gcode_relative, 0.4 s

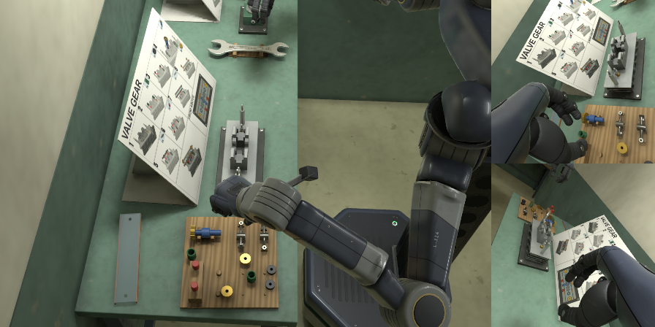R 432 -330 224, 12 27 -96, 37 88 29, 32, tips 15 24 124, 24 70 125, 6 70 125, -10 40 66, -21 39 59. L 457 272 240, 0 0 -100, -65 76 0, 27, tips 15 -26 124, 24 -68 125, 6 -68 125, -10 -40 66, -21 -39 60. Base. Camera 417 814 1217, 3 -56 -83, -100 -5 0

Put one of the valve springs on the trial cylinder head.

T1 G91 G1 X-0.3 Y-0.2 Z-0.3
T2 G91 G1 X21.6 Y-1.1 Z-9.5 A1.0 B-0.7 C5.0 S27.9
